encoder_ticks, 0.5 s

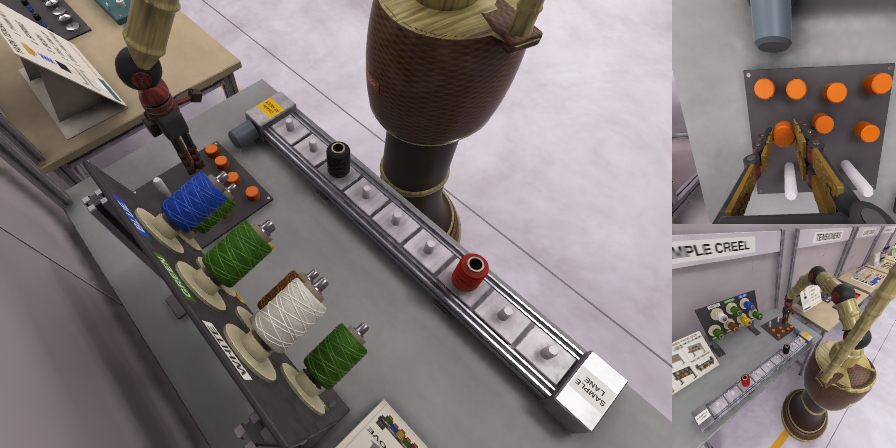R joints 2 53 24 67 0 35 -20, 716 -23 57, -1 0 -100, -30 95 0, 31. Torso joints 438. Base. Camera 617 723 820, -19 -47 -86, -91 41 -2
2071,2655,2325,2809,2051,2450,1825,31,438,0,0,2048

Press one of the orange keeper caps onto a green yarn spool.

2066,2612,2346,2850,2051,2401,1835,18,438,0,0,2048
